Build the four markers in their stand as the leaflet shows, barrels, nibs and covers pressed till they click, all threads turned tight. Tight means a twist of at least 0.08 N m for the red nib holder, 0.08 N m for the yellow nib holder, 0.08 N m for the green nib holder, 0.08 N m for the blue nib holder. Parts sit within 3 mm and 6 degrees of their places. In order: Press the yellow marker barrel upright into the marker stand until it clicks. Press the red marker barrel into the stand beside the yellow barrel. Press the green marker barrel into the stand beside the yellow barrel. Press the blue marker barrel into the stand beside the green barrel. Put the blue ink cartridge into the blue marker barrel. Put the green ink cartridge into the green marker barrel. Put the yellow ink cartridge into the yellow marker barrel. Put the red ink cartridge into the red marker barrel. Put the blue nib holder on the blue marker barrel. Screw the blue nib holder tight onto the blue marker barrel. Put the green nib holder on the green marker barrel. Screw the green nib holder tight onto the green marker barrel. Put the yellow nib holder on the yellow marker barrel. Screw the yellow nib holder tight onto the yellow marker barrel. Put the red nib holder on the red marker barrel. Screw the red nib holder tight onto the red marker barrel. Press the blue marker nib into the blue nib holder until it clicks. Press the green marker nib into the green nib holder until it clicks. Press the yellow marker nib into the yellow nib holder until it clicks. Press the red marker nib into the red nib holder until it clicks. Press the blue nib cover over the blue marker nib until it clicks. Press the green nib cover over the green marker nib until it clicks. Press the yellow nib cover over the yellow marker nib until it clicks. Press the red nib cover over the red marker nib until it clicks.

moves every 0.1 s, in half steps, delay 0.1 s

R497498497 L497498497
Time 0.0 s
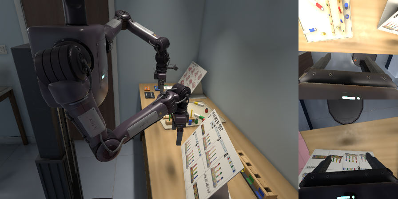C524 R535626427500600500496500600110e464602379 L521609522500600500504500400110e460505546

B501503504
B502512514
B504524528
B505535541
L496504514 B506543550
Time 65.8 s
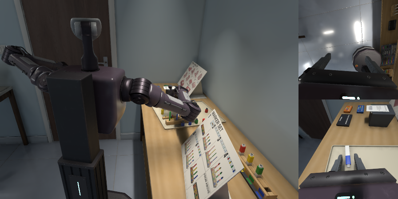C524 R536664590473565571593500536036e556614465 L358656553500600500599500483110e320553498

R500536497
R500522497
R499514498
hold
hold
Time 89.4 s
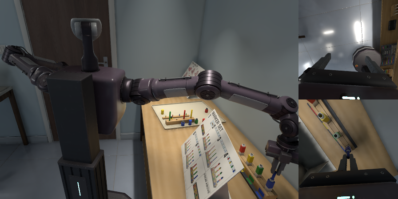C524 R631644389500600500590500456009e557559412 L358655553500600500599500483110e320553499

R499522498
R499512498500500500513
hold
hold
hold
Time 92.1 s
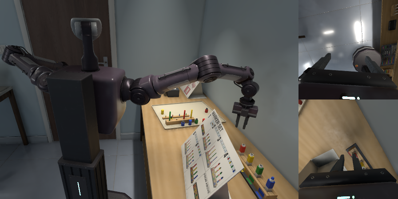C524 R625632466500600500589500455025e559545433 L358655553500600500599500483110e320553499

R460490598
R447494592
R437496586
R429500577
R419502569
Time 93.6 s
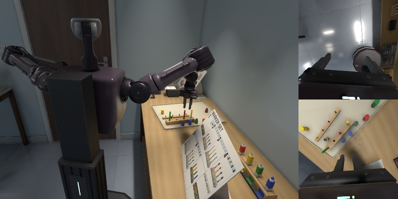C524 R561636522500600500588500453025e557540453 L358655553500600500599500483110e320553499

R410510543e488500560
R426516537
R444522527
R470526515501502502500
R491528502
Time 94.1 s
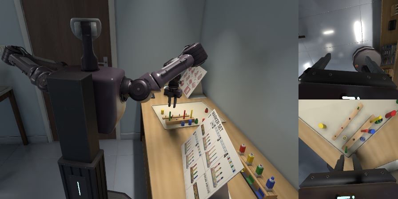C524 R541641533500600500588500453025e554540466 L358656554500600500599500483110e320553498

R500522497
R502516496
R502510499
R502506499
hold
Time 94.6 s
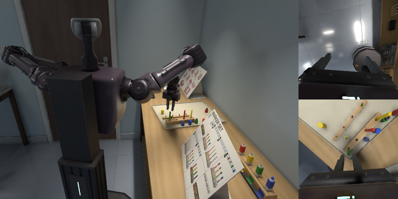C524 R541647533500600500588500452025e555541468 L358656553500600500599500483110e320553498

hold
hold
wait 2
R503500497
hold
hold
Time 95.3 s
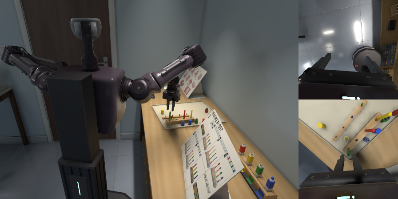C524 R541647533500600500588500452025e555541467 L358656553500600500599500483110e320553498

hold
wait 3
R500510497
R500522497
R502524499
R500516500
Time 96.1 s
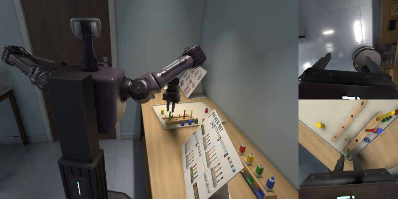C524 R541651533500600500588500452025e555543469 L358656553500600500599500483110e320553498

R499508498
hold
hold
R500498497500500500475
hold
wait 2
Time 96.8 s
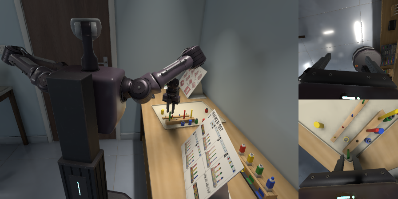C524 R541652533500600500588500452024e555543469 L358656553500600500599500483110e320553498

hold
hold
R500496497
R500488497
R500478497
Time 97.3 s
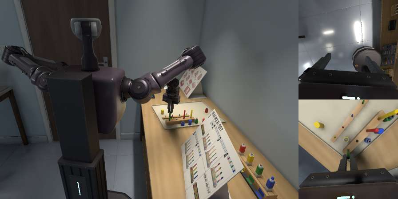C524 R541651533500600500588500452009e555543469 L358656553500600500599500483110e320553498

R500464497
R503450497
R512444492
R525446484
R550456473
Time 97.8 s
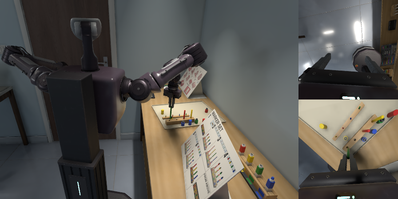C524 R544638531500600500588500452009e555539462 L358656553500600500599500483110e320553498

R572464462
R586470453
R590472449499498498500e514510451
R593474449e502498459
R593474449e490480469
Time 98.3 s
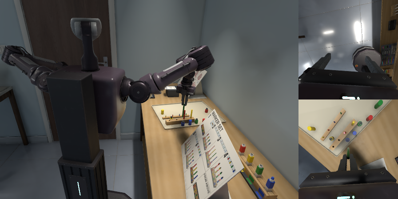C524 R567630519500600500588500453009e557540447 L358655553500600500599500483110e320553499

R592470450e488480476
R592470450
R592472448
R592472450500498500500
R590472449
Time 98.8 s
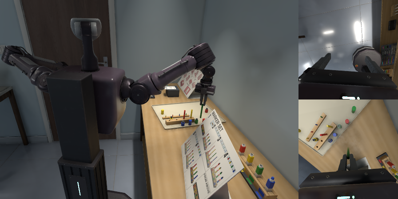C524 R592622506500600500589500454009e555536442 L358655553500600500599500483110e320553499

R591472446
R586474440
R579476432
R570480425
R562482415
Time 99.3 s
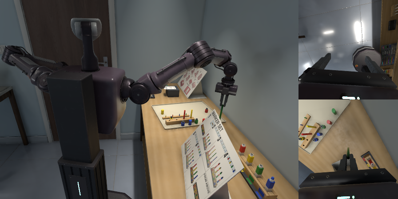C524 R615616489500600500589501454009e554535443 L358655553500600500599500483110e320553499

R551484406
R542488401
R531492397499498498500
R520496394
R513496392
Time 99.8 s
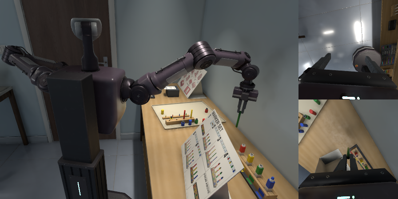C524 R626614465500600500589500455009e554535438 L358655553500600500599500483110e320553499

R507498391
R505498393
R505498393
R507498391
R507500391500498500500
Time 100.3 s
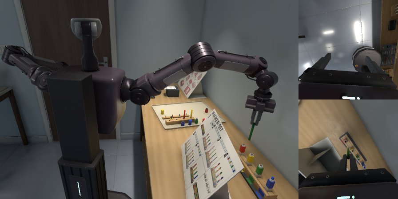C524 R629614432500600500589500455009e551534425 L358655553500600500599500483110e320553499

R507500397
R506502403
R503512424
R501520449
R499524472e510520487
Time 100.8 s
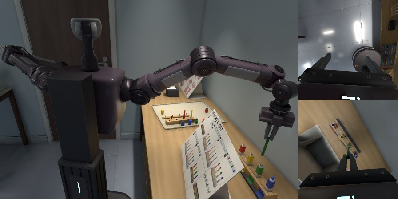C524 R630616410500600501590500455009e551537422 L358655553500600500599500483110e320553499

R499524490
R497522500
R497514500
R499508498
R497504497
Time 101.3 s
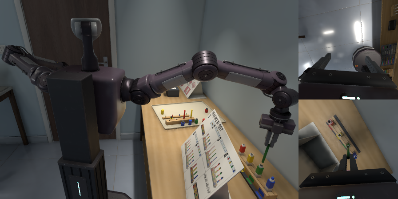C524 R630622408500600500590500455009e553541419 L358655553500600500599500483110e320552499

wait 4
R497498500
hold
R496498498
hold
hold
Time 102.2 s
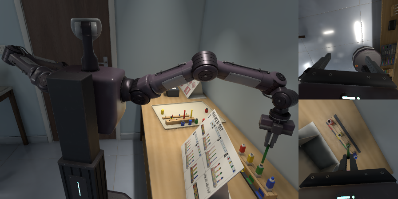C524 R630622408500600500589500455009e552541418 L358655553500600500599500483110e320552499

hold
R497502500
R497508500
R497512500
R497516497
R497518497
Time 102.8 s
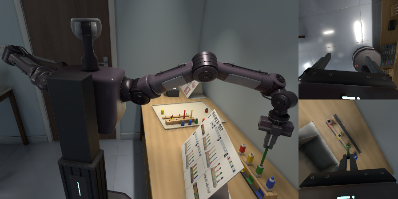C524 R630625408500600500589500455009e553541418 L358655553500600500599500483110e320552499

R497518500
R497510500
hold
hold
R499508498
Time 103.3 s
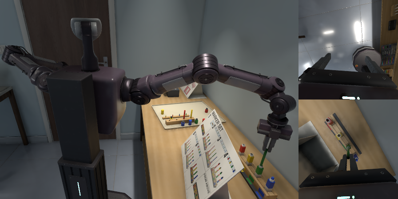C524 R630628408500600500590500455009e553543416 L358655553500600500599500483110e320552499

R499520498
R499536498
R497550497
R497556500
R499554498
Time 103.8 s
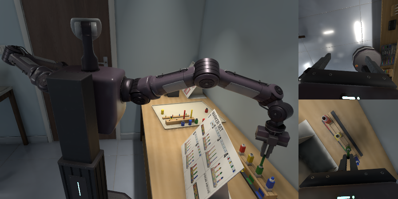C524 R630639408500600500589500455009e555548414 L358655553500600500599500483110e320552499

R499546498
R497534497
R497522500
R496514498500500500513
hold
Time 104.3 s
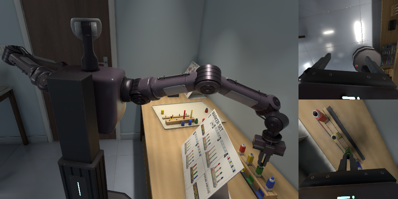C524 R630648408500600500590500455009e556552413 L358655553500600500599500483110e320552499

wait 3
R499498498
hold
hold
R499488498
R497476503
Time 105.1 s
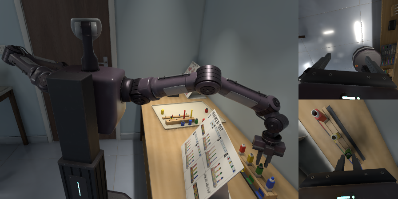C524 R630649408500600500589500455022e556553413 L358655553500600500599500483110e320552499

R495468522
R491466548e495484504
R487474574
R486486594500500500503
R486496604
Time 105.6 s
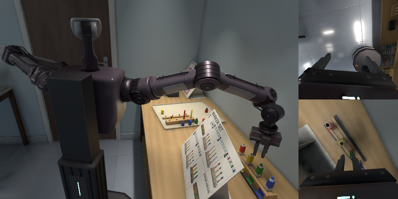C524 R628641421500600500589500455022e555548415 L358655553500600500599500483110e320552499

R486498607500502500500
R485496608
R483496607
R483496607e520522533
R483496607e520518541
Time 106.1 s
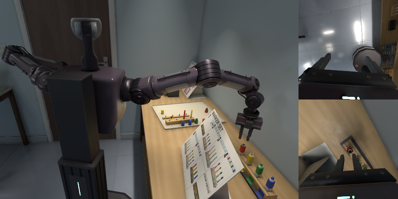C524 R625641448500600500589500455025e558549421 L358655553500600500599500483110e320552499

R482496608e517508551
R478496606500502500500e513498558
R471496604e510500555
R465496604e506496556
R460496600e501490557
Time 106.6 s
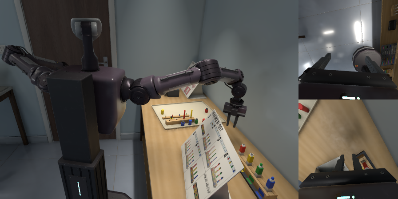C524 R619640481500600499589500454025e562550438 L358655553500600500599500483110e320552499

R455496599e498490557
R449494597
R443496593
R439496592503502500500
R435494587
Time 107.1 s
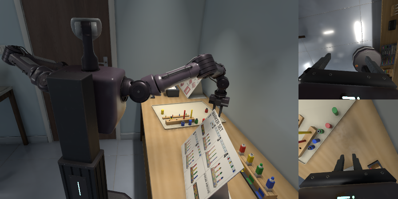C524 R606640508500600499589500454025e561547453 L358655553500600500599500483110e320552499

R432494587
R432496587
R434496586
R437498580
R445504568
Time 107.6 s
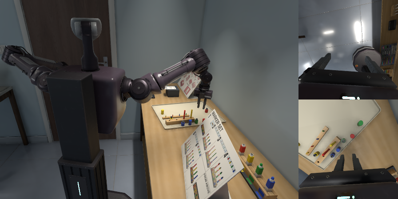C524 R588639533500600500588500453025e556545469 L358656553500600500599500483110e320552499

R456512553
R475520529500502500500
R494526508
R502522499
R502516496
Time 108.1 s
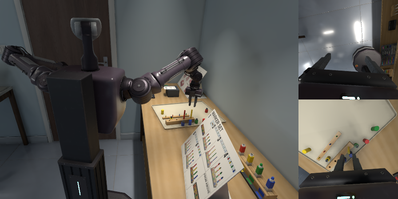C524 R580644543500600499588499452025e554547476 L358656553500600500599500483110e320553498

R500510497
R497506497
R499502498
hold
hold
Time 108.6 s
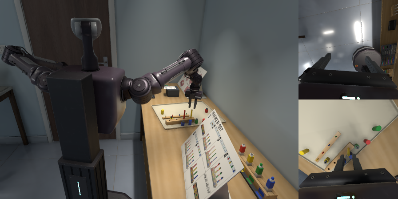C524 R581647543500600500588500452025e554548477 L358656553500600500599500483110e320553498

hold
hold
hold
R502498496
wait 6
R499512498
